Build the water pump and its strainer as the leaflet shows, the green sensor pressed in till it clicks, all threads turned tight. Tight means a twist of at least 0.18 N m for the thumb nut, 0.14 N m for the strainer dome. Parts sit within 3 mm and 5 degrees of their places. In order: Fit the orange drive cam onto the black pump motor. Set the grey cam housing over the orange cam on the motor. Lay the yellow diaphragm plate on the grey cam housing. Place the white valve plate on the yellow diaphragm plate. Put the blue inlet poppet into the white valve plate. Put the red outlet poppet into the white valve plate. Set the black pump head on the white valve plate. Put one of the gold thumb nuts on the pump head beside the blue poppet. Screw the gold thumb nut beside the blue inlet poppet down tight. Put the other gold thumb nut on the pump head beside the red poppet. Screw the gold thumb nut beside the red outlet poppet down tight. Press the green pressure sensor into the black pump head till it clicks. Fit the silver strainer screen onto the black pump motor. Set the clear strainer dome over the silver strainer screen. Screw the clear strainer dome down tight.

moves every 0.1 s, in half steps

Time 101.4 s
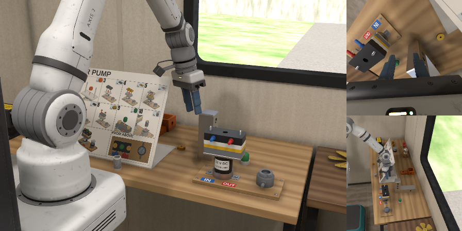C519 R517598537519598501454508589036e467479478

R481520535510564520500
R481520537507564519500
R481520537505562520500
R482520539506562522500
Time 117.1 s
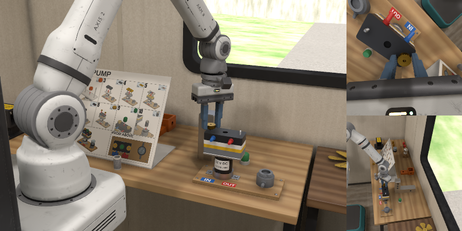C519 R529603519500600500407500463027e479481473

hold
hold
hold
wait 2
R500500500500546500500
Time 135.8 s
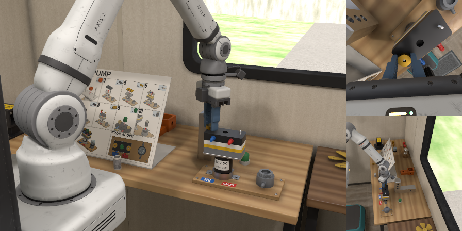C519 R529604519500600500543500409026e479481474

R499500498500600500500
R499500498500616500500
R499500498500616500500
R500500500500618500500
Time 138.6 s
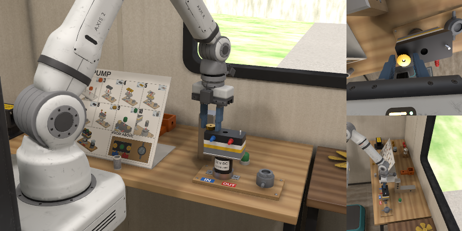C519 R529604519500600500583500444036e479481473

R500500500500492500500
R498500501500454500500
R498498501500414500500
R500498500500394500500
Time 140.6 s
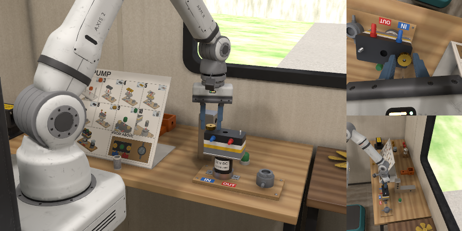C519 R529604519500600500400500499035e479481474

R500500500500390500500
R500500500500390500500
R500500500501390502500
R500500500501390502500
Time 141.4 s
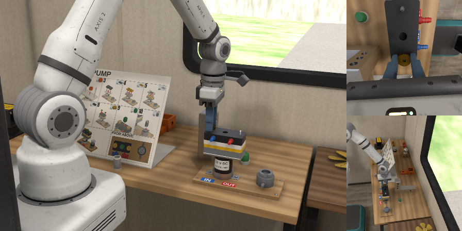C519 R529604519500600500467500406025e479481474

hold
hold
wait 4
R502498499500544500500
R502498499500586500500
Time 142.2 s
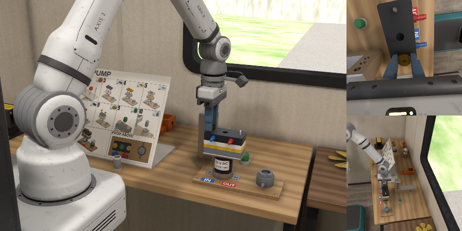C519 R529604519500600500446500416024e479481474

R500498500500602500500
R500498500500602500500
R500498500497602499500
R500498500498604501500
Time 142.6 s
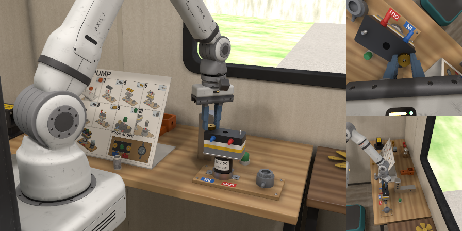C519 R529604519500600500403500477024e479481474

R500498500500604500500
R500498500500604500500
R503498501500604500500
R503498501500602500500
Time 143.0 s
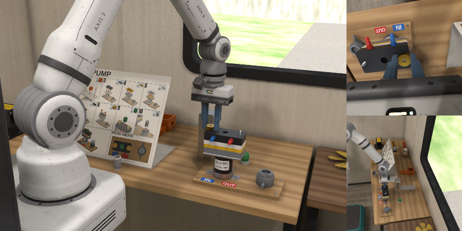C519 R529604519500600500415500553024e479481474

R503498501500602500500
R503498501498604501500
R503498501498604501500
R503498501499602498500
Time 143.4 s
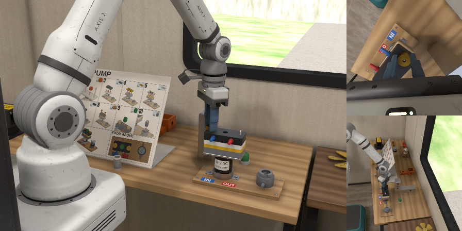C519 R529604519499600500476500597024e479481474

R502498499499602498500
R502498499499598498500
R502498499499574498500
R502498499498548501500
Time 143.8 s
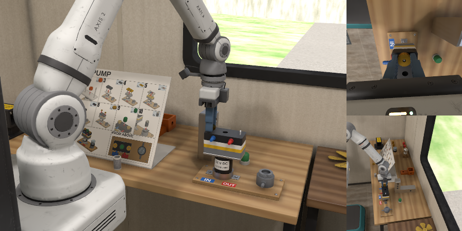C519 R529604519500600500538500593024e479481473

R502498499498536501500
R502498499500532500500
R502498499500532500500
R502498499500532500500
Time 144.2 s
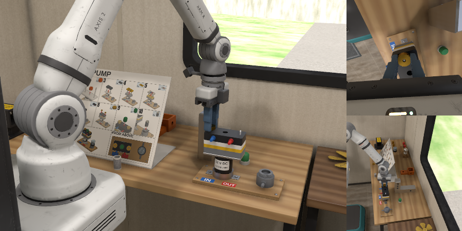C519 R529604519500600501560500580024e479481473

R502498499498532501500
R502498499498532501500
R502498499498532501500
R502498499500532500500
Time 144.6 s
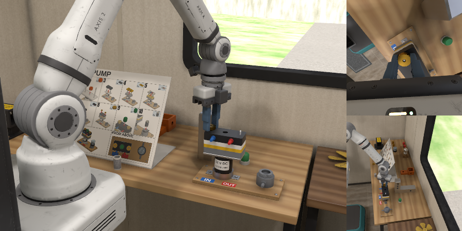C519 R529604519500600501577500564024e479481474

R502498499500532500500
R502498499498532501500
R502498499498524501500
R502498499500516500500
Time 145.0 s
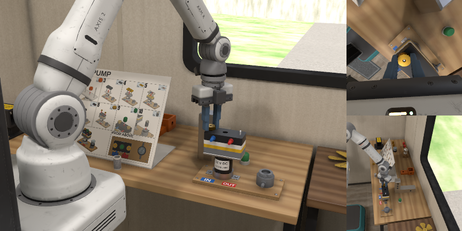C519 R529604519500600500588500548024e479481474

R500500500500494500500
hold
hold
hold
hold
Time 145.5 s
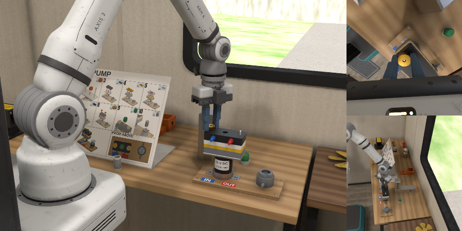C519 R529604519500600500587500550024e479481474

R500500500500524500500
R500500500500548500500
R500500500500538500500
R500500500500516500500
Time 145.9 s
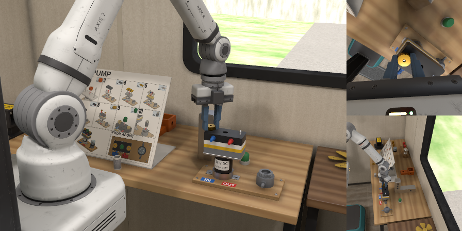C519 R529604519500600501595500530024e479481474

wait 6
R499502498500502500513
hold
hold
hold
hold
hold
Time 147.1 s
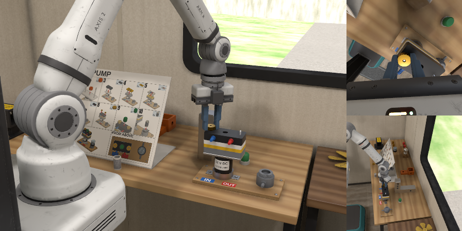C519 R529604519500600501596500529024e479481473

hold
hold
hold
hold
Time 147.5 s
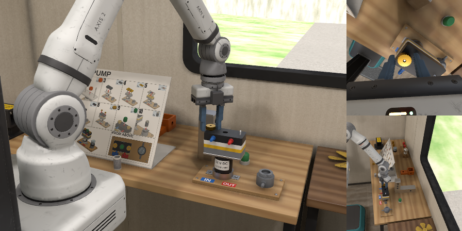C519 R529605519500600501596500529037e479481474

R500490500
R500474500
R489464502500496500506
R470466504500490500500
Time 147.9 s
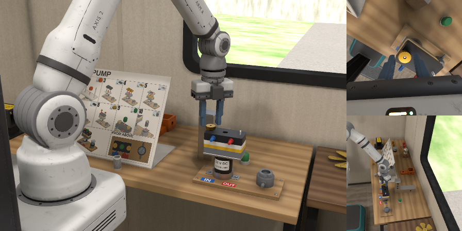C519 R528600519500600501595500530037e477479472

R442482505500478500500
R412504505500466500500
R393520502500458500500
R386526497500454500500
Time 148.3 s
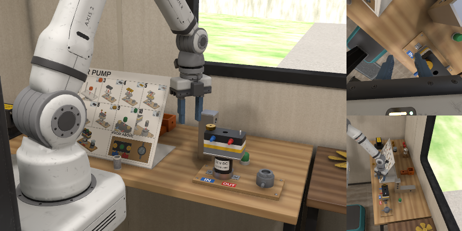C519 R511600520500600501586499551043e467475470

R384530493498450501500
R384532491499446503500
R385534492501442502500
R387534496501440502500
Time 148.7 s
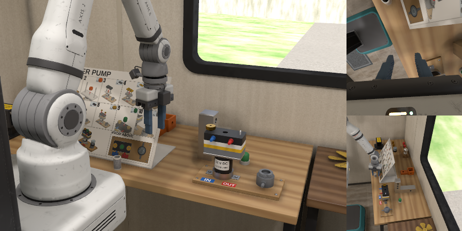C519 R486607518500600500558500581043e458473470

R393536502500438500500
R401536511500436500500
R406536522499434503500
R410534533499436503500
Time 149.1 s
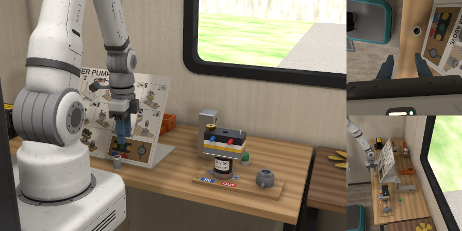C519 R463615520500600500514500599043e450475477

R412534544501436502500
R412534556501436502500
R410534564501436502500
R407534571501440502500
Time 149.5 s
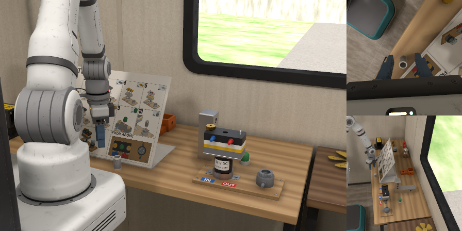C519 R444622531500600500466500594043e441480490

R408532568501444502500
R412528563500450500500
R418524554500458500500
R429522545501464502500
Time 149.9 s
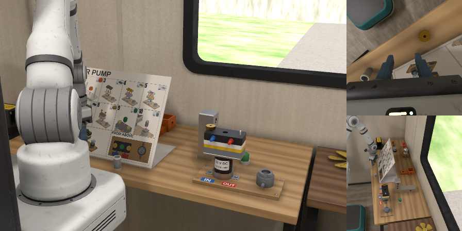C519 R424628545501600500433501575043e430488500

R444518534501472502500
R455514525501480502500
R470508516501486502500
R487502506
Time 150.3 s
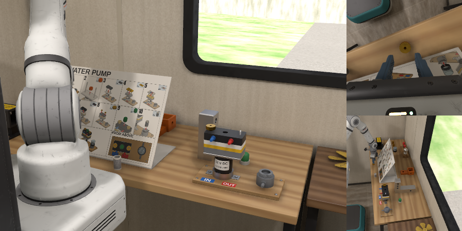C519 R414632550500600500422500562043e424492504

R498500501
hold
hold
R500512500
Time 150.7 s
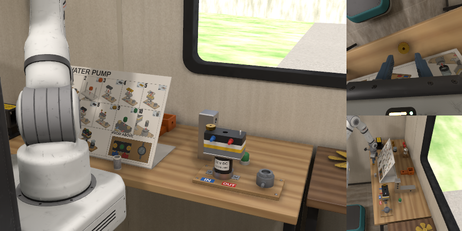C519 R414632550500600500421500562043e424493504

R499524498
R497530495
R496528493
R496524493
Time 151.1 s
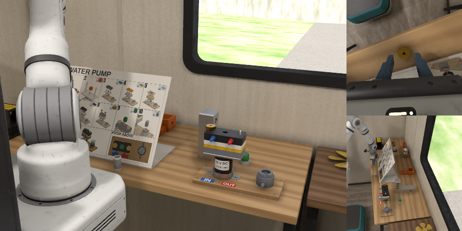C519 R413638550500600500421500562043e423496508

R496520493
R497516495
R497512495
R498506497
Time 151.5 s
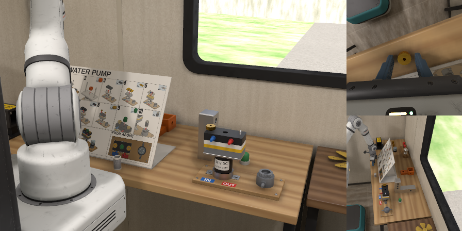C519 R412641548500600500421500562043e422498510

hold
hold
R500500500500500500472
hold
hold
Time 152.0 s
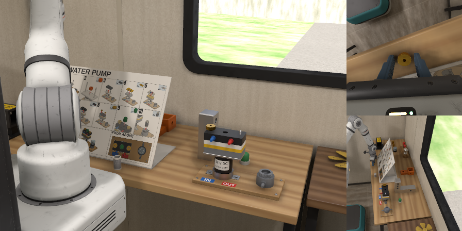C519 R412642548500600500421500562035e422498510

hold
hold
hold
R500496500
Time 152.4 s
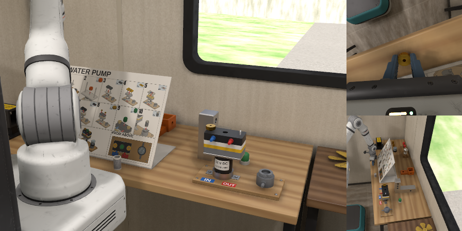C519 R412642548500600500421500562024e422499510

R500484500
R500470500
R504452500500498500500
R514438501500492500500
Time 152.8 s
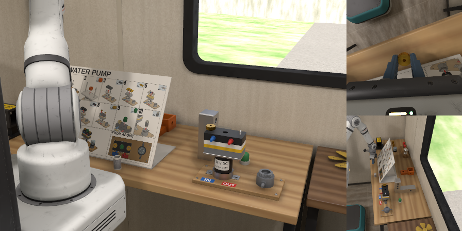C519 R413634549500600500421500561024e423494506

R540428501500480500500
R565424503498470501500
R582420500498462501500
R587420494499456498500
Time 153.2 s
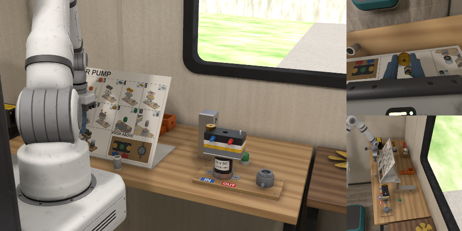C519 R428617549499600500408499540024e432484495

R590424487501454497500
R595428482500452500500
R598434480500450500500
R600440476499446498500
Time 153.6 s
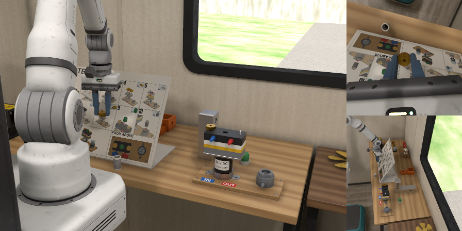C519 R449601545499600500400499504024e442476482

R602450475499444498500
R604458474500444500500
R604468474500444500500
R604478474501444497500
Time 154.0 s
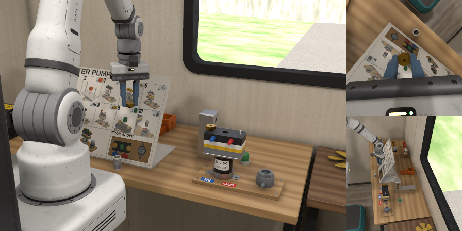C519 R471593539499600500407499462024e449473473

R604486474501444497500
R605494473499444498500
R609500471500444500500
R610504469500444500500
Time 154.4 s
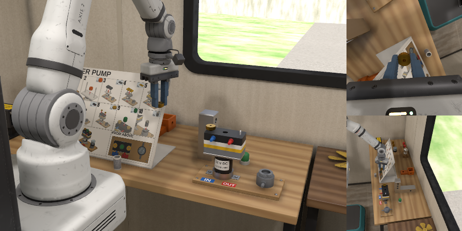C519 R494592533499600500431499427024e457473471

R610506466499444498500
R612508465501444497500
R613508462502444499500
R610506457500446500500
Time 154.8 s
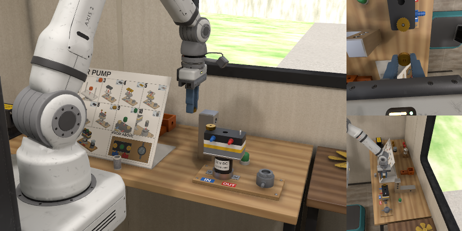C519 R519593524499600500467500406024e468476471

R601506458499452498500
R589506458499458498500
R577508460500462500500
R566508462502468499500
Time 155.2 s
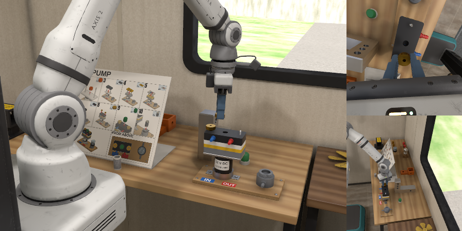C519 R537594515499600500497499400024e478479470

R553512468502474499500
R543512474499480498500
R529516482499486498500
R516518488500492500500
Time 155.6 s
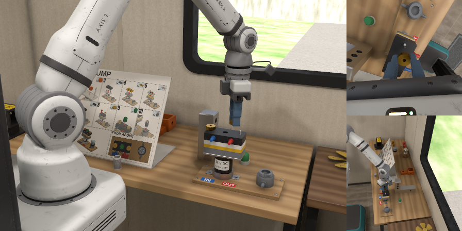C519 R545597510500600500511500401024e484482469

R508510493500496500500
hold
R500500500
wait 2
R503500501
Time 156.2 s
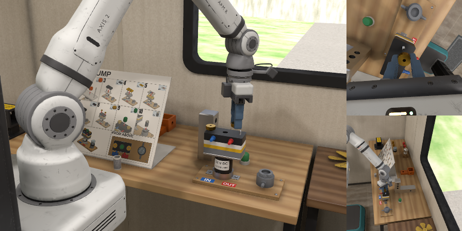C519 R546598509500600499512499401024e485483469

R507500500
R510502501
R510502501
R509502499501500497500
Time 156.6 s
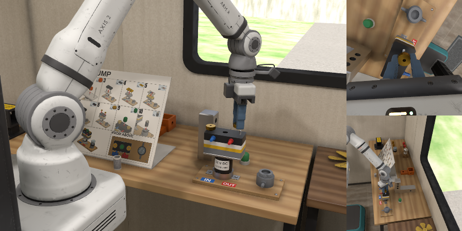C519 R548599510500600499512499401024e486483469

R507502500
R505504501
R505506501
R504506500
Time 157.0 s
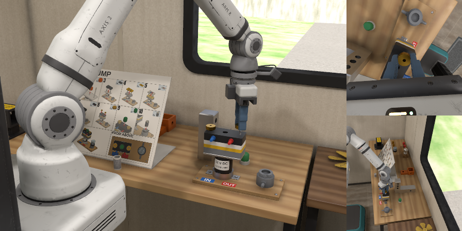C519 R549600510501600500512500401024e487484470

R502506499
R500508500
R500510500
R500508500
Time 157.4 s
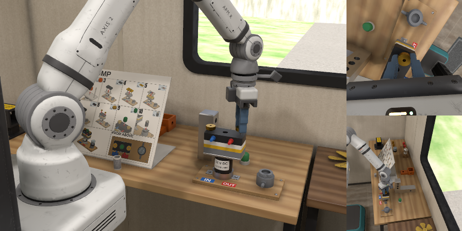C519 R550602510501600500512500401024e488485470

R500506500
R498508501
R500508500
R500500500
